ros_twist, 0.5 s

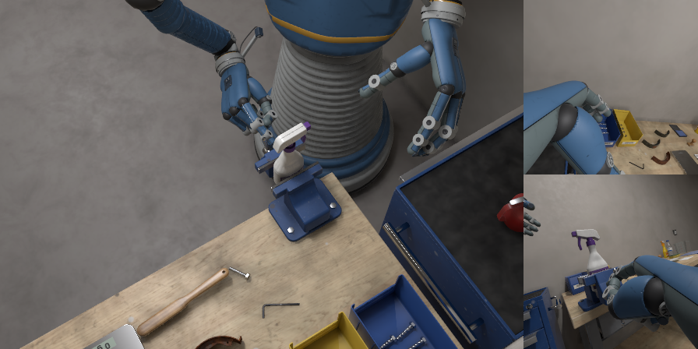R 524 -76 918, 36 79 -50, 89 -14 43, 0, tips 56 124 151, 52 161 198, 9 65 103, -18 60 95. L 666 220 1303, 56 -53 -64, -69 -72 -1, 146, tips 26 11 198, 37 -161 200, 7 -161 200, -22 -162 194. Camera 1422 158 2448, -44 -14 -89, -24 97 -3

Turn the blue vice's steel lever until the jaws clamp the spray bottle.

right_twist: {linear: {x: 0.041, y: -0.038, z: -0.147}, angular: {x: 0.00, y: 0.00, z: 0.00}}
right_gripper: {position: 0.000}
right_thumb: {thumb_x: 0.000, thumb_y: 0.000, thumb_z: 0.000}
right_index: {index_x: -0.002, index_y: 0.026, index_z: -0.011}
right_middle: {middle_x: 0.000, middle_y: 0.000, middle_z: 0.000}
right_ring: {ring_x: 0.000, ring_y: 0.000, ring_z: 0.000}
left_twist: {linear: {x: 0.001, y: -0.002, z: 0.000}, angular: {x: 0.00, y: 0.00, z: 0.00}}
left_gripper: {position: 0.154}
left_thumb: {thumb_x: 0.002, thumb_y: 0.011, thumb_z: -0.002}
left_index: {index_x: 0.000, index_y: -0.011, index_z: -0.002}
left_middle: {middle_x: 0.000, middle_y: -0.013, middle_z: 0.000}
left_ring: {ring_x: 0.000, ring_y: -0.011, ring_z: 0.000}
